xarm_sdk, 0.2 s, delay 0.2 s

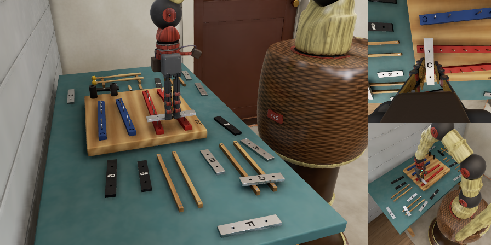R 493 -140 88, -1 0 -100, -26 -97 0, 24. Base. Camera 908 618 488, -46 -76 -46, -85 52 -1
arm.set_servo_cartesian([493.0, -140.0, 87.7, 179.9, 0.8, -15.0])
arm.set_gripper_position(157)
base.move(0.0, 0.0, 0.0)

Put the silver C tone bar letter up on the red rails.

arm.set_servo_cartesian([493.4, -140.2, 78.2, 179.9, 0.8, -15.1])
arm.set_gripper_position(101)
base.move(0.1, 0.2, 0.0)
